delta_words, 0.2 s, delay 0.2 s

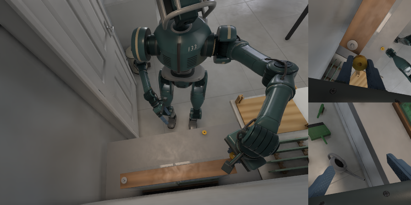R -69 1030 437, 51 68 -53, -10 -56 -82, 110. L 191 618 101, 0 100 0, -43 0 91, 27. Base. Camera 1076, -14 87 48, 99 16 0

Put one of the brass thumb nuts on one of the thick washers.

R right 0 L right 3 down 8 near 23 tipaway 0 close 11
